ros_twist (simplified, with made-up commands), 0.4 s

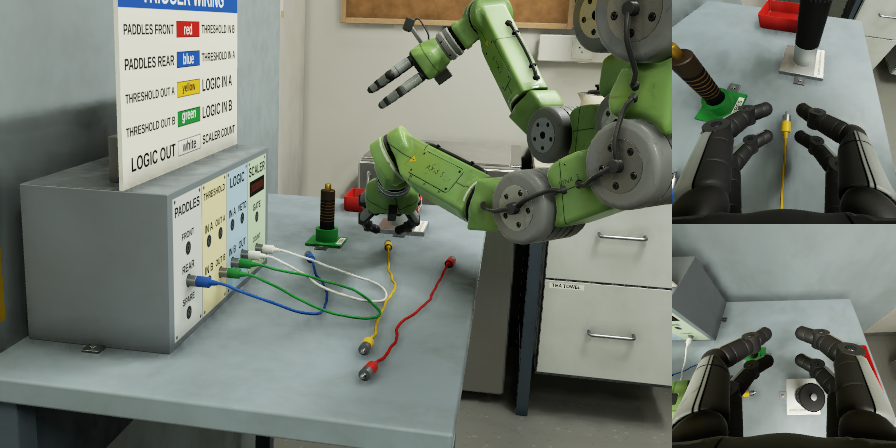R 494 -469 1165, 79 0 -62, 0 -100 0, 26, tips 18 -21 147, 18 21 147, -18 21 147, -18 -21 146. L 450 -324 945, 16 -78 -60, -98 -20 1, 26, tips 18 21 147, 18 -21 147, -18 -21 147, -18 21 147. Base. Camera 238 1187 1300, 20 -95 -23, -98 -21 3

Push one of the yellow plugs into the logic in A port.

right_twist: {linear: {x: 0.000, y: 0.000, z: 0.000}, angular: {x: 0.00, y: 0.00, z: 0.00}}
right_gripper: {position: 0.026}
right_thumb: {thumb_x: 0.000, thumb_y: 0.000, thumb_z: 0.000}
right_index: {index_x: 0.000, index_y: 0.000, index_z: 0.000}
right_middle: {middle_x: 0.000, middle_y: 0.000, middle_z: 0.000}
right_ring: {ring_x: 0.000, ring_y: 0.000, ring_z: 0.000}
left_twist: {linear: {x: -0.005, y: -0.017, z: -0.047}, angular: {x: -0.01, y: -0.01, z: 0.00}}
left_gripper: {position: 0.026}
left_thumb: {thumb_x: 0.000, thumb_y: 0.000, thumb_z: 0.000}
left_index: {index_x: 0.000, index_y: 0.000, index_z: 0.000}
left_middle: {middle_x: 0.000, middle_y: 0.000, middle_z: 0.000}
left_ring: {ring_x: 0.000, ring_y: 0.000, ring_z: 0.000}
cmd_vel: {linear: {x: 0.000, y: 0.000}, angular: {z: 0.000}}
